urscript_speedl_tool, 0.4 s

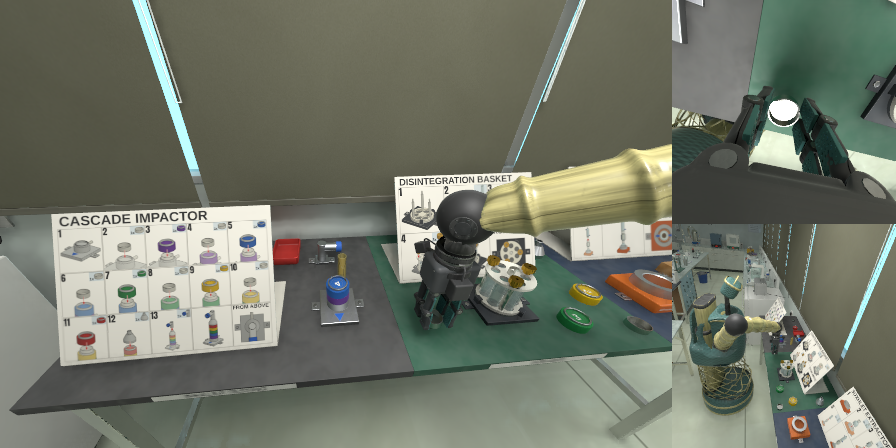R 207 401 312, 0 100 0, 100 0 9, 37. Base. Camera 471, 0 51 86, 100 0 0

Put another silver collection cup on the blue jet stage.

speedl(in_tool([0.093, -0.187, -0.075, 0.00, 0.01, 0.00]), a=5)
rq_move(184)
set_base([0.000, 0.000, 0.000])
